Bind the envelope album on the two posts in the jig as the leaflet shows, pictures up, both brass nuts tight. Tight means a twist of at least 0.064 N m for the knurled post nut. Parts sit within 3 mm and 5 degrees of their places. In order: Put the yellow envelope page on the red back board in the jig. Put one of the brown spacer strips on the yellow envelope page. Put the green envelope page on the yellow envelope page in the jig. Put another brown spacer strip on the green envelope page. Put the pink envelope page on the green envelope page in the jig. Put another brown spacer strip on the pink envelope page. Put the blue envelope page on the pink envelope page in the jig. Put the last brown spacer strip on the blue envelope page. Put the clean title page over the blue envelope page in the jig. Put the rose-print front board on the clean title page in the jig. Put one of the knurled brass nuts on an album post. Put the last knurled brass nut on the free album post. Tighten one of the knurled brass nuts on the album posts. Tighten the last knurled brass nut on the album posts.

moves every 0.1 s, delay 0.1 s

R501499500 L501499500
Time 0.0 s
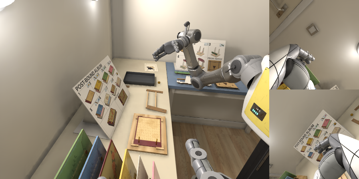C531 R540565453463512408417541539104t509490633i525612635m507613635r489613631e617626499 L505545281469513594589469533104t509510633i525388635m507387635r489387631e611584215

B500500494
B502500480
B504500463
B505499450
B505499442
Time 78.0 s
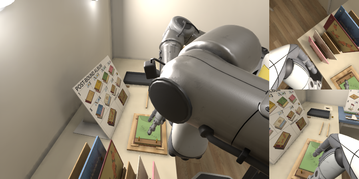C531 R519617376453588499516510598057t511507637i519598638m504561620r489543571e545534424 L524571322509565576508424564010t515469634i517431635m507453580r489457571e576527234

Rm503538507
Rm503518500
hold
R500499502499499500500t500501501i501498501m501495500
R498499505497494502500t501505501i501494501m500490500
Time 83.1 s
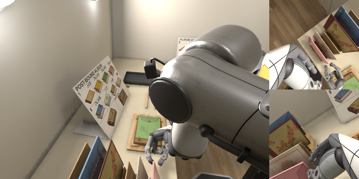C531 R521624340473544414414530542017t516534634i526567635m506567635r489543571e555606456 L524571322509565576508424564010t515469634i517431635m507453580r489457571e576527234

R499499486499498499500t500501500i500499500m500499500
R499500494498494500500t501504500i500496500m500496500
R498500501497490501500
R498500505496488501500i500496500m500496500
R499500505495487500500t500503500i500496500m500496500
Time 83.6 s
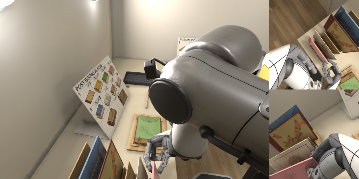C531 R520625333481542411411531534011t516537634i526564635m506564635r489543571e554605454 L524571322509565576508424564010t515469634i517431635m507453580r489457571e576527234

R499500503497492500500i500496500m500496500
R500499502t500503500i500495500m500496500
Rt500503500i500495500m500496500
Rt500501500i500499500m501500500
Rt500505498i499499499m500499499r500500499
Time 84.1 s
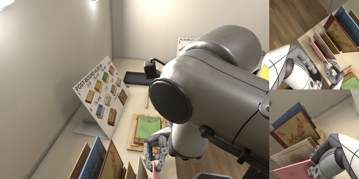C531 R519625333491538408408532522004t517539634i526558636m507559636r489543571e555603460 L524571322509565576508424564010t515469634i517431635m507453580r489457571e576527234

R501498501t501510497i499497498m500497498r500500497
R499492501t501510497i499496498m499496498
R497486502t501509497i499495498m499495498r500500497
R496484502t501508497r500500497
R497486502t501508497r500500497
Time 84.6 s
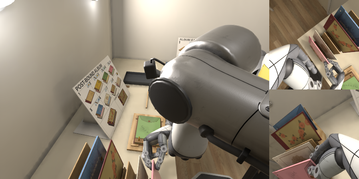C531 R519623334491538408408532522002t517541634i526559635m507559635r489543568e554601460 L524571322509565576508424564010t515469634i517431635m507453580r489457571e576527234

R499491501t501509497r500500497
hold
Rt500509497r500501497
R501499501t500509497r500501497
R501499503t500509497
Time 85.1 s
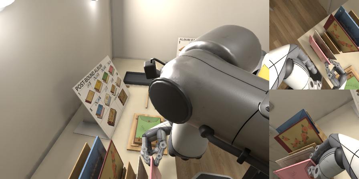C531 R517618334491538408408532522002t517540634i526559635m506559635r489544564e553598460 L524571322509565576508424564010t515469634i517431635m507453580r489457571e576527234

R502499512t500509497r500501498
R505499523t500509497
R507499537t500509497r500502499
R508499548t500509497
R509499554t500509497
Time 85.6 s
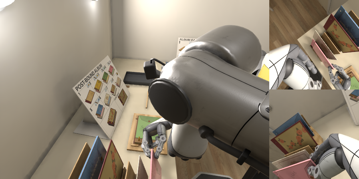C531 R518618343491538408408531522002t517540634i526559635m506559635r489546560e557597469 L524571322509565576508424564010t515469634i517431635m507453580r489457571e576527234

R509499554t500509497
R509500553t500509497
R508500554t500509497e536476547
R505500554499499498500t500509497e536468543
R501500552499499495500t500509497
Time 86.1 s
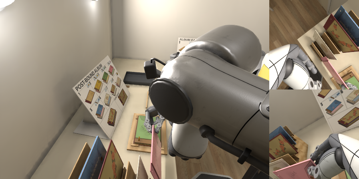C531 R522618373491538408408532523002t517540634i526559635m506559635r489547560e574589496 L524571322509565576508424564010t515469634i517431635m507453580r489457571e576527234

R491502543499499489500t500509497
R481502533498499484500t500509498m500497499
R474501526497500482500t500509498
R471501524497501482500t500509497
R472501523497501483500t500509497i499494498
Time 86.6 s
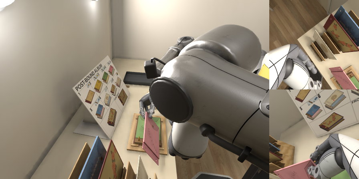C531 R516620394500537407417552521002t517540634i526559635m506558635r489547560e582568506 L524571322509565576508424564010t515469634i517431635m507453580r489457571e576527234

R474502521497501483500t500509497
R476502520497500482500t500509497
R478502519497500482500t500509497i499496499
R484502518497501482500t500510497
R491502518497501482500t500510497
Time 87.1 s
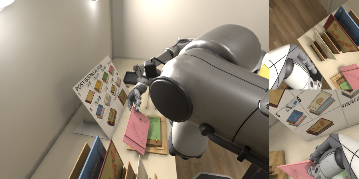C531 R502621405511531405440578518002t517540634i526558635m506558635r489547560e579573504 L524571322509565576508424564010t515469634i517431635m507453580r489457571e576527234

R498502517497500482500t500510497
R505502516497500482500t500509497
R513502515498500482500t500510497
R519503514498500482500t499510497
R524503513498500482500t499510497
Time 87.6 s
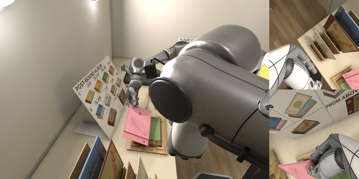C531 R502622414519520404471595514002t517540634i526558635m506558635r489547560e577575502 L524571322509565576508424564010t515469634i517431635m507453580r489457571e576527234

R526503513498500483500t499510497
R524503512498500484500t499510497
R520502510498500487500t499510497
R512501505499500492500t499510497
Rt499510497
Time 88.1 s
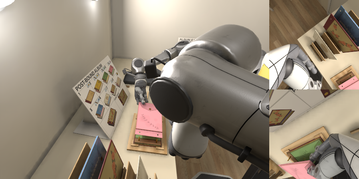C531 R514623421523510403501599511002t517540634i526558635m506559635r489547560e581576505 L524571322509565576508424564010t515469634i517431635m507453580r489457571e576527234

R501500500500499500500t499510497
Rt499510497
Rt499510497
R502499500t499510497
Rt499510497
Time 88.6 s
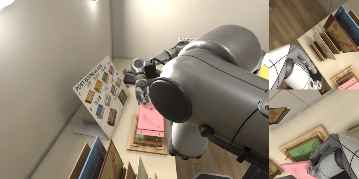C531 R515624422524509403503599511002t517540634i526558635m506559635r489547560e581576505 L524571322509565576508424564010t515469634i517431635m507453580r489457571e576527234

R501502500t499510497
R500508500499501499500t499510497
R499511501499502498500t499510497
R499512501499503498500t499510497
R499509501t499510497e498503498
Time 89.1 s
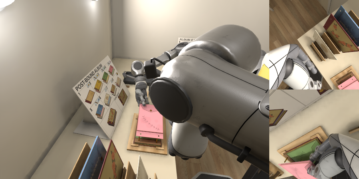C531 R514627422522508403506599510002t517540634i526558636m506559635r489547560e581578504 L524571322509565576508424564010t515469634i517431635m507453580r489457571e576527234

R500503500499501500500t499510497
Rt499510496
Rt499510496
Rt499510497
Rt499510497
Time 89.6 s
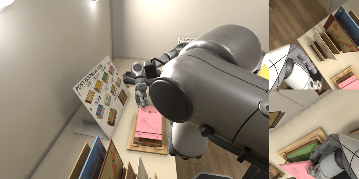C531 R514629422520507402506599508002t517540634i526558635m506559635r489547560e581579504 L524571322509565576508424564010t515469634i517431635m507453580r489457571e576527234

Rt499510497m500497499
Rt499510497
R502500499t499510497
Rt499510496
R501499500t499510496
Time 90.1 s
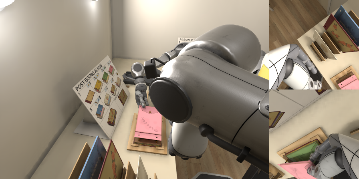C531 R514629422520507402506599509002t517540634i526558635m506559635r489547560e581579504 L524571322509565576508424564010t515469634i517431635m507453580r489457571e576527234

Rt499510496
R501499500t499510497
R502502501t499510497
R503504502t499510497
R502504501t499510497
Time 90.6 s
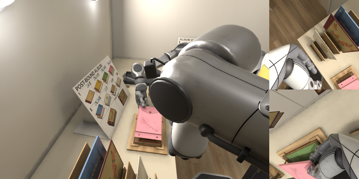C531 R514630422520507402506599509002t517540634i526558635m506559635r489547560e581579504 L524571322509565576508424564010t515469634i517431635m507453580r489457571e576527234

R501503500t499510497
R500502500t499510497
Rt499510497
R501500500t499510497
R502500500t499510497
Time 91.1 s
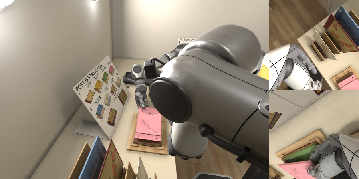C531 R514632422520507402506599508002t517540634i526558635m506559635r489547560e581580504 L524571322509565576508424564010t515469634i517431635m507453580r489457571e576527234

R503501500t499510497
R504501500t499510496
R502501500t499510496
R500501500t499510497
R500503500t499510497
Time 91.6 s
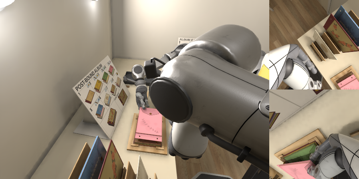C531 R515633422520507402506599508002t517540634i526558635m506559635r489547560e581581504 L524571322509565576508424564010t515469634i517431635m507453580r489457571e576527234

R500504500t499510497
R501503500t499510497
R501502500t499510497
Rt499510497
Rt499510497
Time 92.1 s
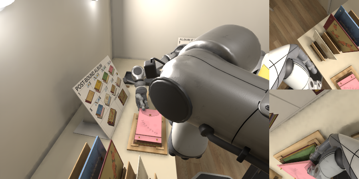C531 R515635422520507402506599508002t517540634i526558635m506559635r489547560e581582504 L524571322509565576508424564010t515469634i517431635m507453580r489457571e576527234

Rt499510497
Rt499510496
R501499500501500500500t499510496
R501500500504500499500t498510497
R501501500507500499500t498510497
R501501499508500499500t498510497
R501501499509500499500t498509497
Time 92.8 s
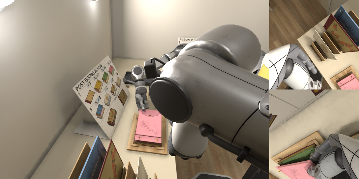C531 R515635422520512403507599514002t517540634i526558635m506559635r489547560e580580503 L524571322509565576508424564010t515469634i517431635m507453580r489457571e576527234

R501502499510500499500t498509497
R501501500510500499500t498509497
R501501499509500499500t498509497
R501501499509499499500t498509497m500496498
R501502499510499499500t498509497
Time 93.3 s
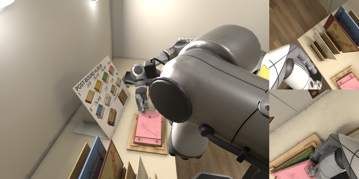C531 R515637422520528406509595531002t517540634i526558635m506559636r489547560e576574502 L524571322509565576508424564010t515469634i517431635m507453580r489457571e576527234

R501501498510500499500t499507498m500496498
R501500497510500498500t499502499i500499499m500498499
R501499497510500498500t500499500i500501500m499500500
R501499496511500499500
R500497495512500499500t500499500i500501500m500500499
